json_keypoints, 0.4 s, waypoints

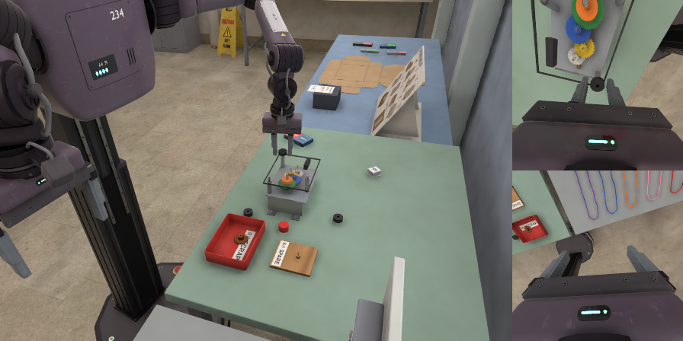R 417 -358 360, 0 0 -100, 0 -100 0, 110. L 383 320 111, 0 0 -100, -92 -39 0, 34. Base. Camera 845 -512 711, -46 68 -58, 85 53 -5
{"right": {"points": [417.1, -358.0, 479.9, 416.7, -292.9, 360.0, 416.8, -422.9, 359.8]}, "left": {"points": [383.2, 319.4, 230.9, 358.1, 309.1, 110.9, 408.0, 330.1, 110.8]}, "base": [0.0, 0.0, 0.000]}

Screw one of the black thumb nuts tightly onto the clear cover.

{"right": {"points": [417.3, -358.1, 479.8, 417.0, -293.0, 359.8, 417.1, -423.0, 359.7]}, "left": {"points": [383.5, 319.8, 231.0, 376.8, 293.2, 111.1, 389.1, 345.9, 110.9]}}
